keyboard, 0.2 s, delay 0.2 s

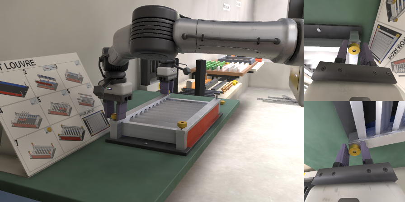R 69 278 1412, 0 100 0, -48 0 -88, 32. L -110 278 1005, 0 100 0, -85 0 53, 34. Base. Camera 365, 0 23 97, 100 -2 0

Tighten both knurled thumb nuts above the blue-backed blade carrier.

R> x16 L> x18
